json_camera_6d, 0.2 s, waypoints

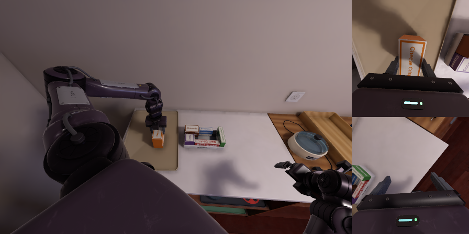R 456 241 507, 23 33 91, 61 68 -40, 110. L -106 90 777, 0 68 74, 100 2 -2, 56. Base. Head 47 47. Camera 735, 0 -68 -74
{"right": {"position": [0.456, 0.241, 0.507], "rotation": [0.754, -0.655, 0.045, 0.614, 0.680, -0.401], "gripper": 0.110}, "left": {"position": [-0.106, 0.090, 0.777], "rotation": [0.032, -0.735, 0.678, 0.999, 0.024, -0.021], "gripper": 0.056}, "base": [0.000, 0.000, 0.000], "head": [0.824, 0.822]}

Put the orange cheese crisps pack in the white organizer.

{"right": {"position": [0.456, 0.241, 0.507], "rotation": [0.754, -0.655, 0.045, 0.614, 0.680, -0.401], "gripper": 0.110}, "left": {"position": [-0.097, 0.064, 0.748], "rotation": [-0.012, -0.734, 0.679, 1.000, -0.008, 0.009], "gripper": 0.050}, "base": [0.000, 0.000, 0.000], "head": [0.823, 0.822]}
